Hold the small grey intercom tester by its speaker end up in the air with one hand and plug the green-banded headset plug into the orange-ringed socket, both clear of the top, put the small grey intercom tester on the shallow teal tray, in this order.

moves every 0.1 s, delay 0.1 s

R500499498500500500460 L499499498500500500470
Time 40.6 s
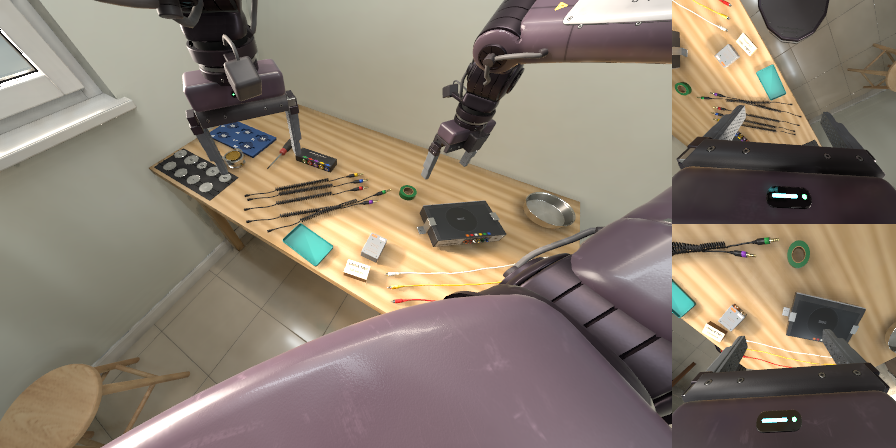C556 R568600358500600500592500539110e599509292 L467563323500600500408500461110e442481241

R498499500501498500460 L502501498500497499500
R496499502501496501460 L507504498501493497500
R494500505502492502500 L513510497502486495500
R491501510503487502460 L520515497502479492500
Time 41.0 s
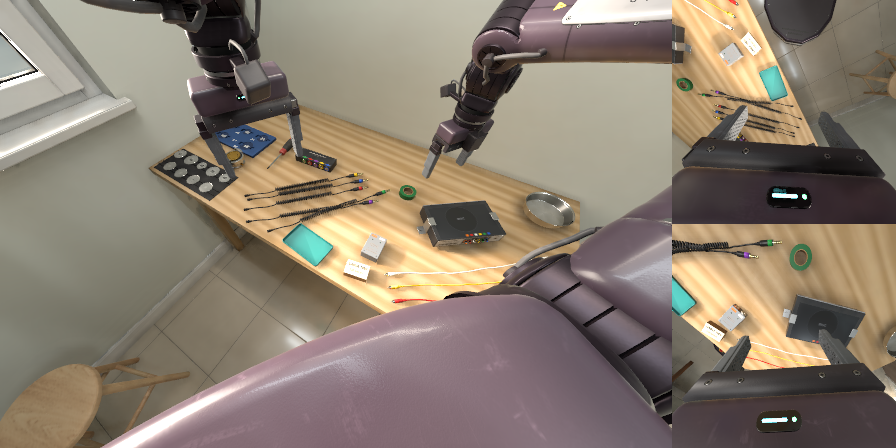C556 R567600359499600501590500543092e598509293 L470564323503600501411503454096e440481242

R488502513504483503460 L525518497503474489500
R486502515505479503460 L526519497503472488500
R486501516505478503472 L527519497502472488500
R486501516504478502500 L527519497502472487500
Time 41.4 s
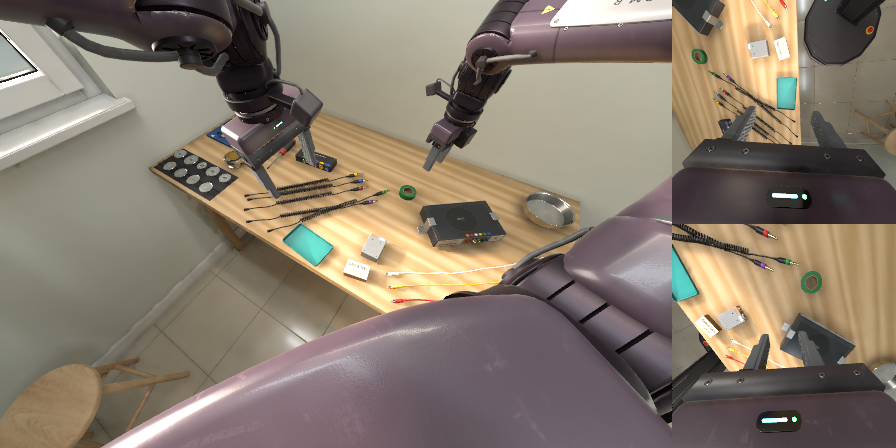C556 R562601366494600506574501567034e597509295 L481573322517598509438517423080e429485247

R487502516504477501500 L527519497502472487500
R487502517504477501500 L526519497502472487500
R488501516504478501500 L526519497501472486500
R488501516504478501500 L525519497501472486500
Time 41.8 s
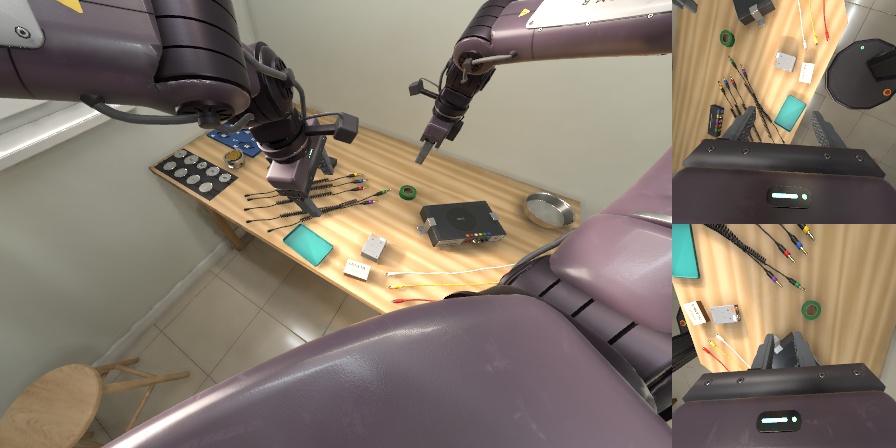C556 R556602374489599508547498588028e592508300 L493582322530593521481528406080e420492253

R488501515503477501500 L525519497501472486500
R489502515502477501500 L524519497500472486500e502515518
R489502515502478501500 L523519497499473485500e507515518
R489501515502478500500 L523519497499473485500
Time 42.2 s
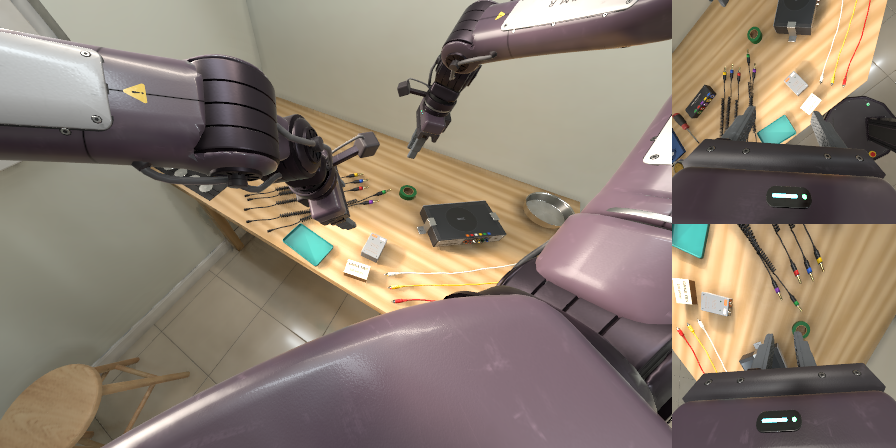C556 R551604382485599507513495599028e585508305 L505591321537586536528527408080e418500261

R489501515502477500500e482507517 L522520497499472486500
R489501515502477500500e485512518 L522519496499472486500
R491502514502479500500e484511516 L521519497498473487500
R492501512501482501500 L520519497497474487500
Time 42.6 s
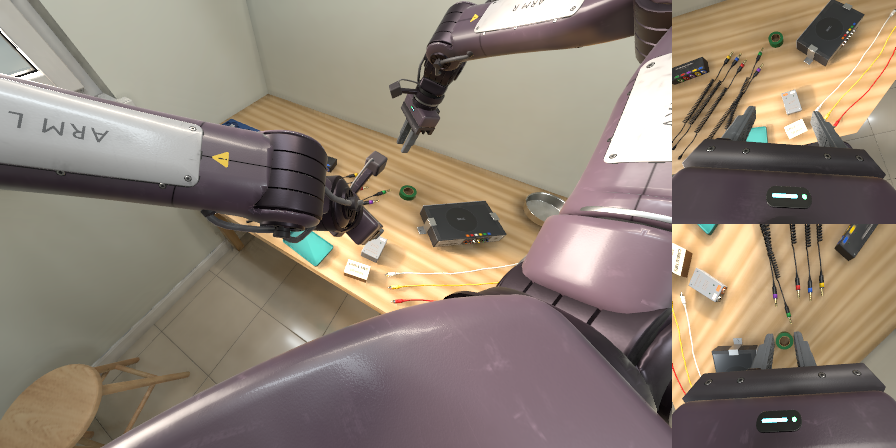C556 R547605389483598504478492597028e577510311 L515600320536579550569514428080e425506270

R493500508501486500500 L516515497498479489500
R495500505501490500500 L510510497499485493500
R497499502501495500500 L504504497499492496500
L501501497
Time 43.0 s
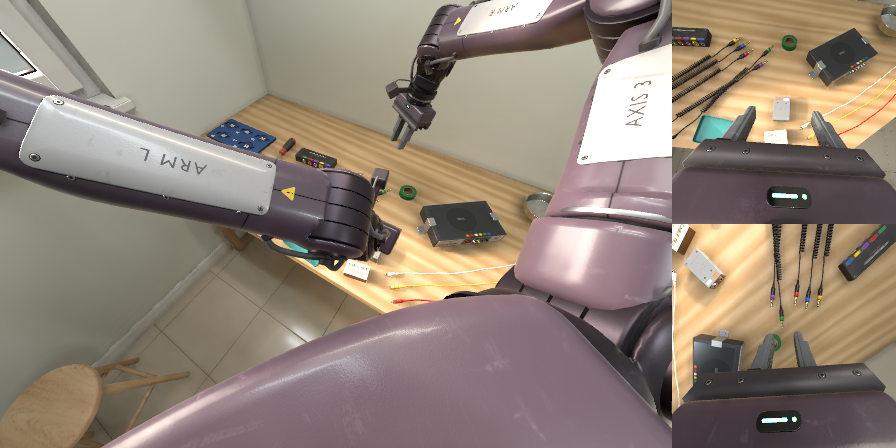C556 R544606393482598501459492591028e571512315 L521606320532576557587501451080e435513276

hold
R499498498500500500500 L500499499500500500500
L500499499
hold
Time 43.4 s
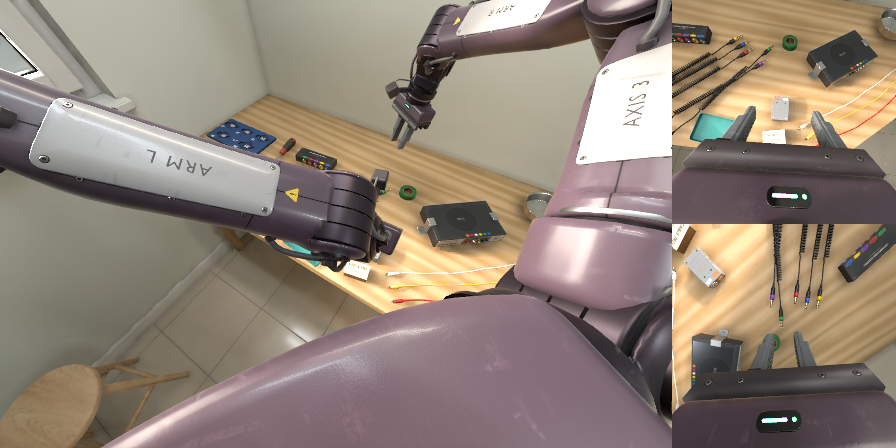C556 R544605393482598501459491591028e571512316 L521606320532576557587500451080e436514277

hold
L499499498
R500498497 L498499497
hold
hold
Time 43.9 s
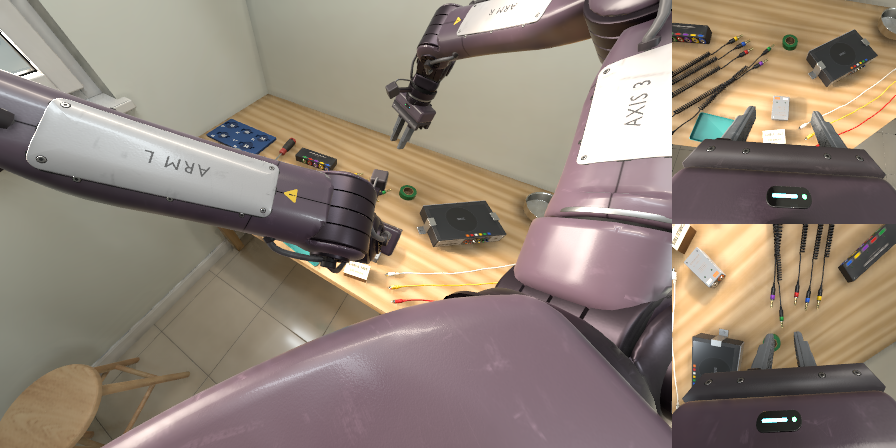C556 R544605393482598501459491591028e571512315 L521606319532576557587500451080e435513277

R499499498
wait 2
R500502498e498506502 L500502498e501504500
R500508498e498512502 L500508498e501509500
R500514498e497518503 L499514499e500516500
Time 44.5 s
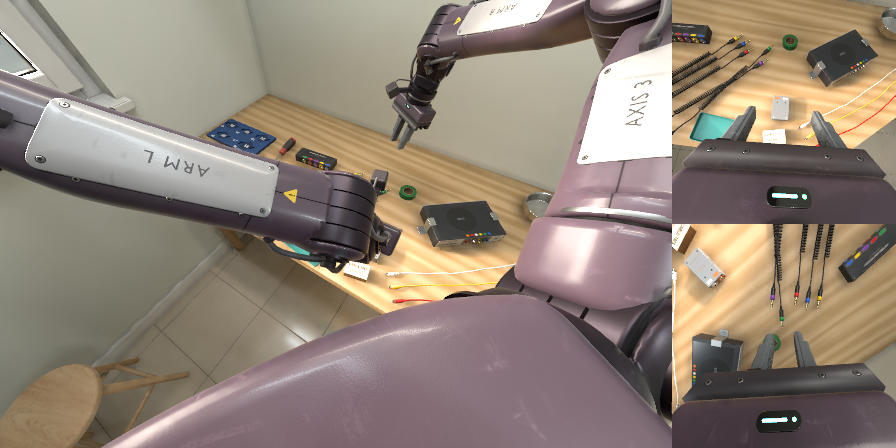C556 R544605393482598501459491591028e571512315 L521606319532576557587500451080e435513277

R499519499e497522503 L499519499e500521501
R499524499e498525504 L499524499e501525503
R499523499e498524504 L500524499e502524503
R500518498e498521502 L500519498e501521501
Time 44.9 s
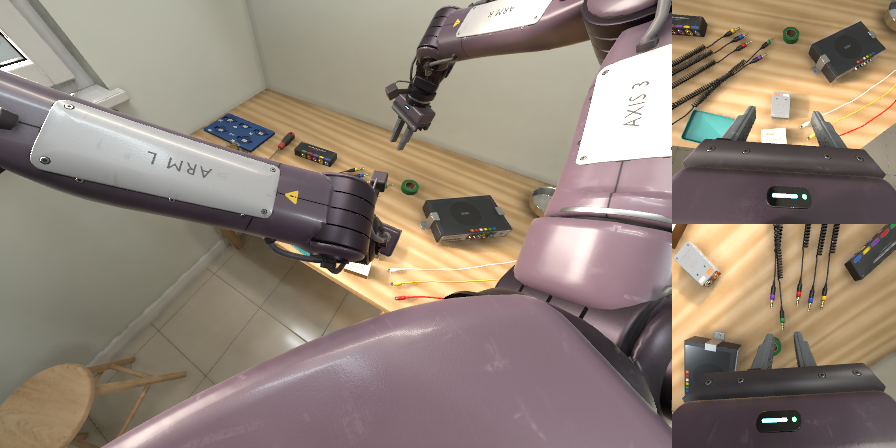C556 R544607393482598501459491591028e571512316 L521607319532576557587500451080e436514277

R500516498e498521502 L499517498e500520500
R499518498e498522502 L499518498e500520500
R499519498e497522503 L499520499e500521501
R500518498e497521502 L499518499e500521501
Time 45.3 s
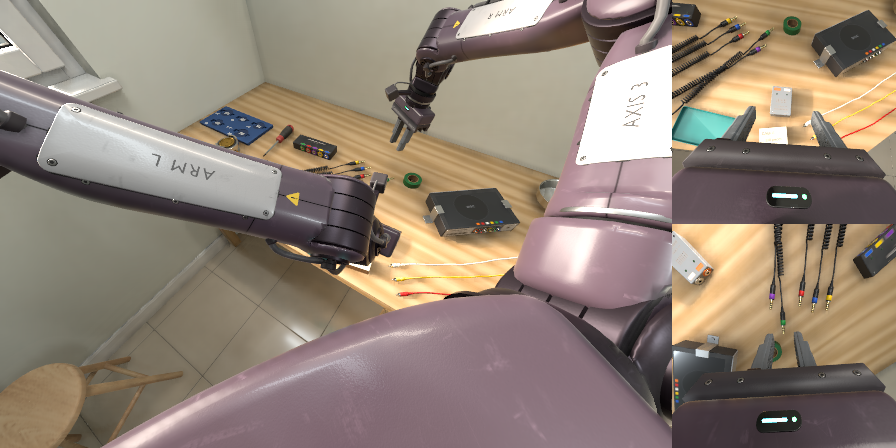C556 R544607393482598501459491591028e571512316 L521607319532576557587500451080e436514277

R500517499e498521502 L500518499e500520500
R500517499e498522502 L500518498e500520500
R500518498e498522502 L499518498e500521501
R499518498e498521502 L499518499e500521501
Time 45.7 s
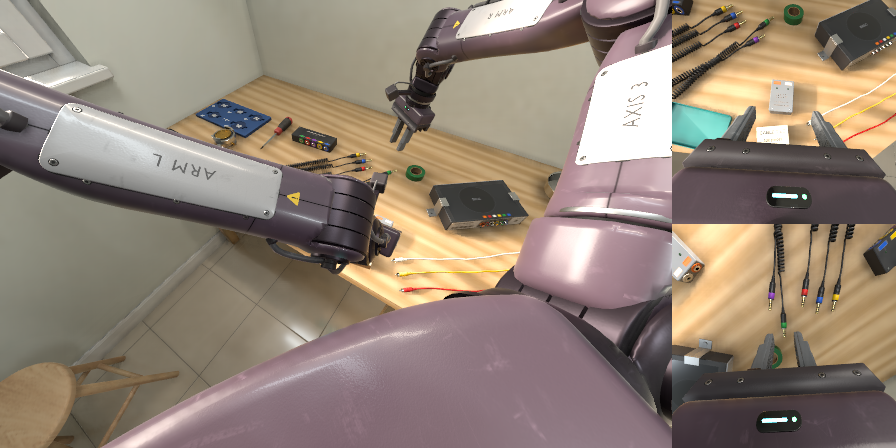C556 R544607393482598501459491591028e571513316 L521608319532576557587500451080e436515277

R499518499e497521502 L500518499e500520501
R500518499e497521502 L500518498e501520500
R500515498e498521501 L499516498e500519499
R499509498e498517501 L499510499e499515499
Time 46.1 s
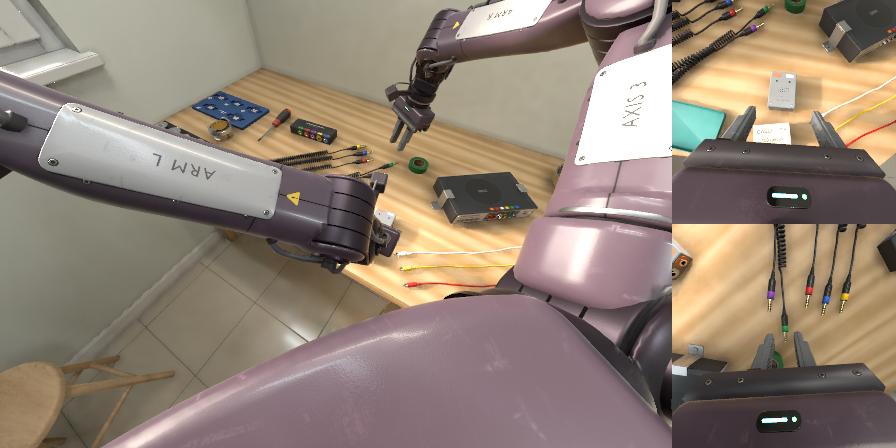C556 R544607393482598501459491591028e571512316 L521607319532576557587500451080e436514277

Re497509501 L500503499e499508500
hold
hold
hold
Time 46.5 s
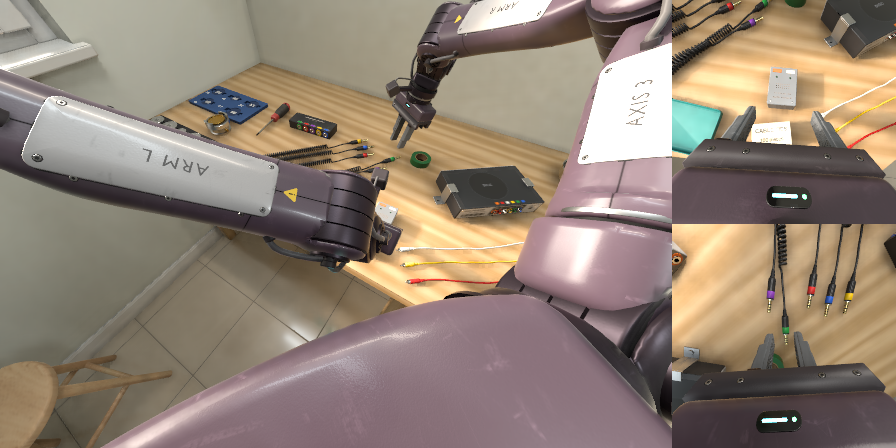C556 R544605393482598501459491591028e571511315 L521606319532576557587500451080e435513277

hold
R498508499 L500506504
R497517500500501500500 L502513510
R495528501500502500500 L506522516
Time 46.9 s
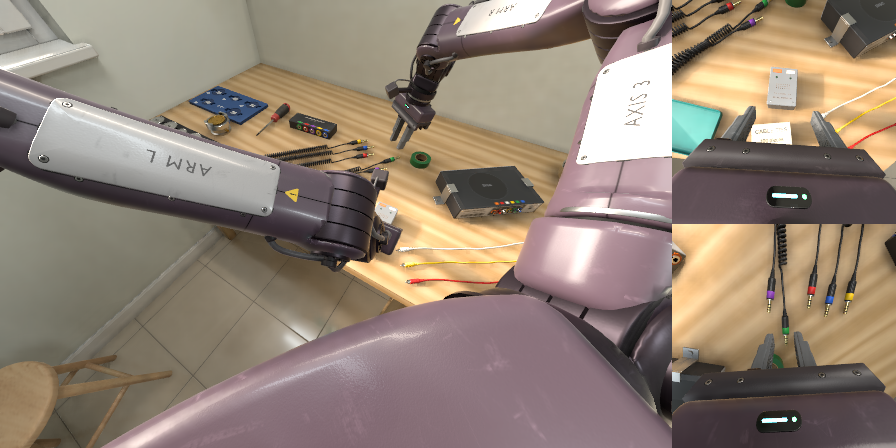C556 R544606393482598501459491591028e571512316 L521607320532576557587500451080e436514278

R494535501 L508527520
R495530500500501500500 L507522516501500499500
R497518500 L505513509e504516507
R498506499501501500500 L502506503e500512505
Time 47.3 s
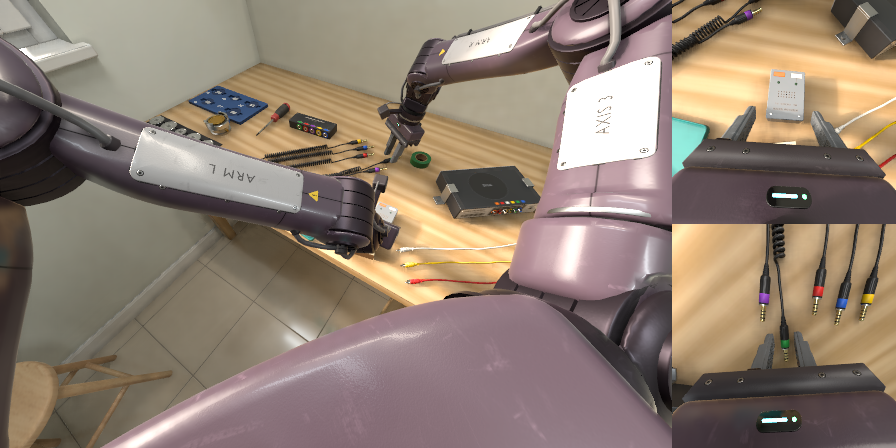C556 R541620394482598501461492592028e570519320 L524617328532575557587500451080e440521281

R499500498
hold
hold
hold
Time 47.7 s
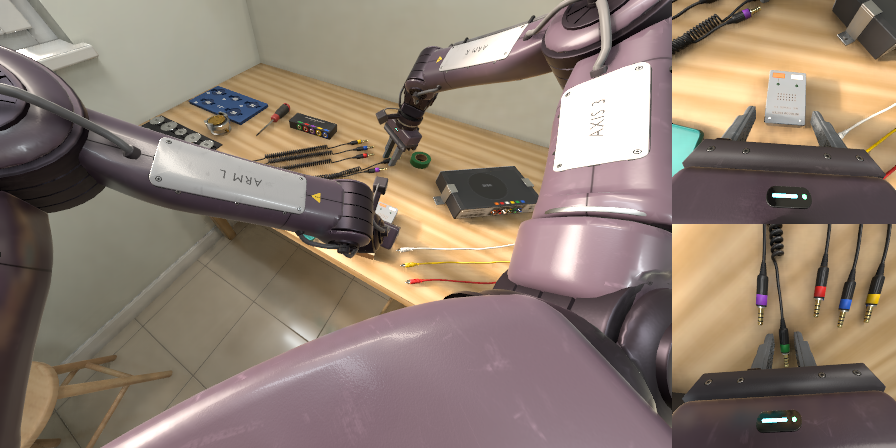C556 R541622394482598502462491592028e570520321 L525619329532575558587500451080e440524283

hold
R499499498500500500472 L500499499500500500460
L500499499500500500460
L500499498500500500460
hold
L499499499500500500460
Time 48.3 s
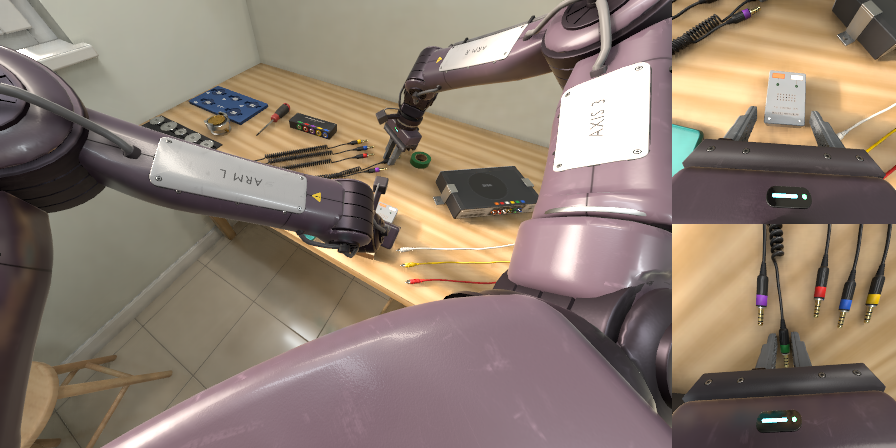C556 R541622394482598502462491592014e570520321 L525619329532575557587500451069e440524282

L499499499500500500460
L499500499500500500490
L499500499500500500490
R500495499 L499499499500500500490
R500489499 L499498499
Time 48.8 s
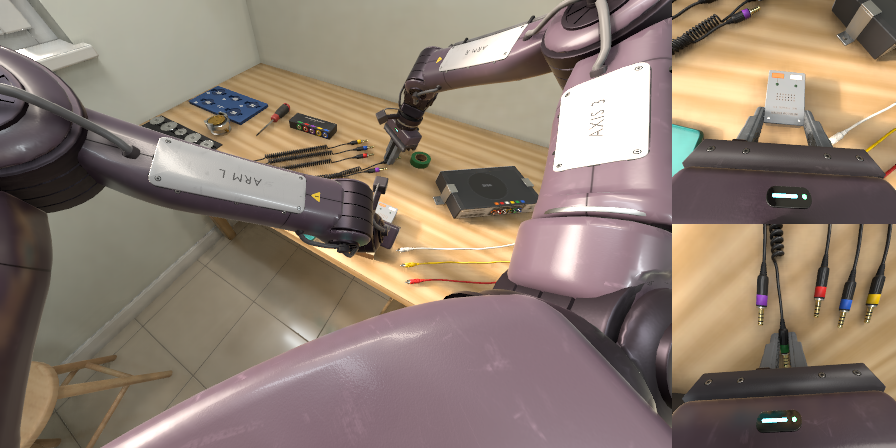C556 R541622394482598502462491592012e570520321 L525619329532575557587500451054e440524283

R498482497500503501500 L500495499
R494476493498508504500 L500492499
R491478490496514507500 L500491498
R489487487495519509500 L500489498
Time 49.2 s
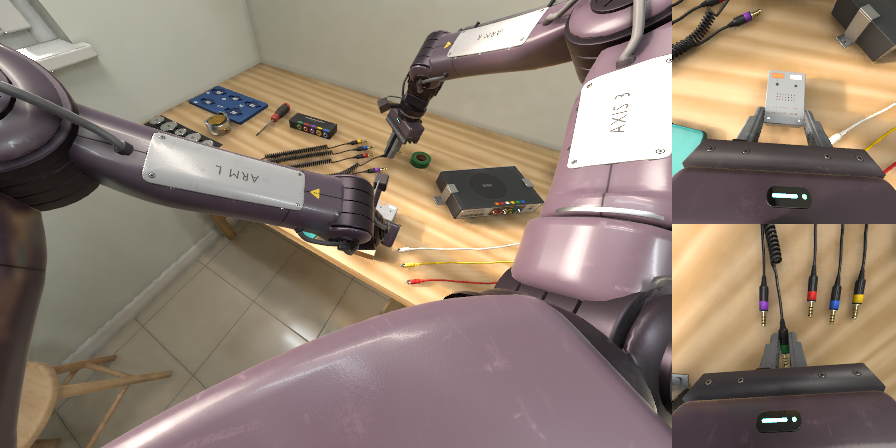C556 R539614392478598502470492595012e572517318 L525617329532576557587500451054e440523282

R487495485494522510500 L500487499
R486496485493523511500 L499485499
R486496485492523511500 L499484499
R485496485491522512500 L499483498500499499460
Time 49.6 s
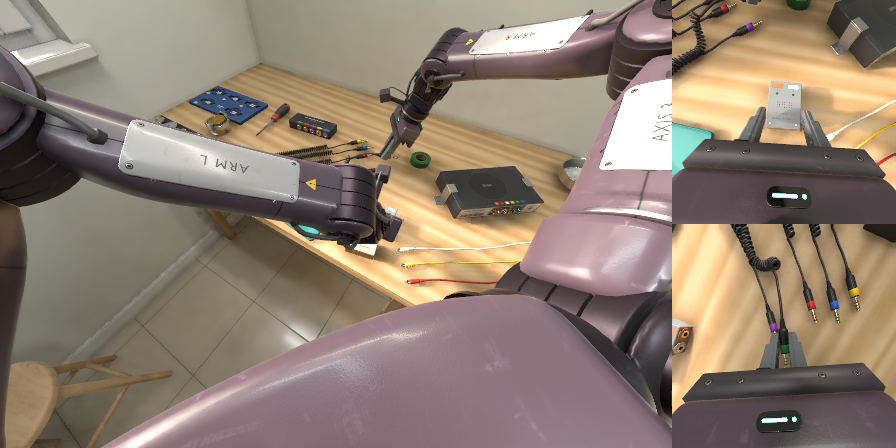C556 R534612386464593502505499600012e583520314 L525611329532575557587500451045e438521281

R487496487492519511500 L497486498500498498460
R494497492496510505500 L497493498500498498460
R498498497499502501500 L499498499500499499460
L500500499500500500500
